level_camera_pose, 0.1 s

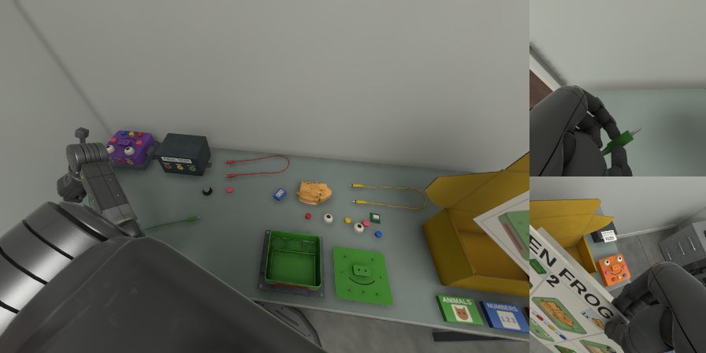R 515 92 6, -20 97 -11, 85 23 48, 0, tips 15 41 124, 21 53 125, 3 51 124, -12 50 122, -27 51 108. L -571 584 398, -11 96 25, 92 0 40, 1, tips 17 -35 106, 19 -57 108, 7 -45 63, -10 -43 56, -22 -41 51. Base. Head 30 52. Camera 664, 0 79 62, 100 0 0
R629523251480597489585523548000t500500500i500500500m500500500r500500500l500500500 L357646349489596525592500540001t500500500i500500500m500500500r500500500l500500500 B500500500 E500500

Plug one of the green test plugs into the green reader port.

Rt501528486i498480490m501492496r501497498 L353646360496595532599500515000t502494497i501507496l500500501
